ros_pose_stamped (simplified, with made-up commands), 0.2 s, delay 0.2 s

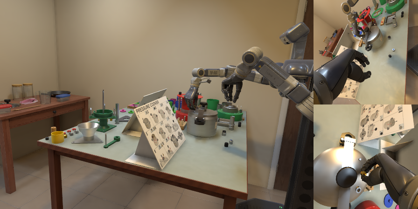R 594 18 174, -17 -30 -94, 45 82 -34, 9, tips 14 33 124, 24 56 125, 6 58 125, -10 41 61, -21 40 55. L 359 352 312, 0 0 -100, -62 79 0, 21, tips 15 -29 124, 24 -65 125, 6 -65 126, -10 -40 66, -22 -39 60. Base. Camera 369 1457 493, 32 -92 -21, -94 -33 4
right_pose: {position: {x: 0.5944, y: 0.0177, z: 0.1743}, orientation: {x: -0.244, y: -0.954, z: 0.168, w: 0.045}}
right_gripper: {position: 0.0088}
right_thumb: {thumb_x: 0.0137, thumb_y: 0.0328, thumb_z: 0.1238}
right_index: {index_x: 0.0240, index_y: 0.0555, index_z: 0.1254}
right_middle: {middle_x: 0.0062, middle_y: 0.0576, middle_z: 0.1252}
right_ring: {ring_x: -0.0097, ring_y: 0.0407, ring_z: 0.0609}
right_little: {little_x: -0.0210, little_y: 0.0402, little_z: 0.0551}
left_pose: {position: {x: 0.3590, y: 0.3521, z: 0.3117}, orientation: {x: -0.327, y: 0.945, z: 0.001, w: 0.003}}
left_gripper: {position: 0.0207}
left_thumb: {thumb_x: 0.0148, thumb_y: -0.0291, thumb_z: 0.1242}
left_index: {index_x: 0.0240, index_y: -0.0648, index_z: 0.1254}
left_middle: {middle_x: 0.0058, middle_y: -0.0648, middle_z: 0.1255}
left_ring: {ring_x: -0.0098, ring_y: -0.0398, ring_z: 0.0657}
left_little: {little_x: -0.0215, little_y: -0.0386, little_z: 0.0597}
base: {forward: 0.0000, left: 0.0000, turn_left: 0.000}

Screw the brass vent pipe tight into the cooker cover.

right_pose: {position: {x: 0.5945, y: 0.0137, z: 0.1727}, orientation: {x: -0.621, y: -0.763, z: 0.138, w: 0.111}}
right_gripper: {position: 0.0000}
right_thumb: {thumb_x: 0.0166, thumb_y: 0.0390, thumb_z: 0.1230}
right_index: {index_x: 0.0231, index_y: 0.0515, index_z: 0.1244}
right_middle: {middle_x: 0.0061, middle_y: 0.0520, middle_z: 0.1233}
right_ring: {ring_x: -0.0097, ring_y: 0.0419, ring_z: 0.0603}
right_little: {little_x: -0.0210, little_y: 0.0402, little_z: 0.0541}
left_pose: {position: {x: 0.3588, y: 0.3516, z: 0.3121}, orientation: {x: -0.327, y: 0.945, z: 0.002, w: 0.003}}
left_gripper: {position: 0.0211}
left_thumb: {thumb_x: 0.0147, thumb_y: -0.0292, thumb_z: 0.1243}
left_middle: {middle_x: 0.0058, middle_y: -0.0647, middle_z: 0.1256}
left_ring: {ring_x: -0.0099, ring_y: -0.0403, ring_z: 0.0655}
left_little: {little_x: -0.0211, little_y: -0.0391, little_z: 0.0594}
base: {forward: -0.0001, left: 0.0000, turn_left: 0.000}
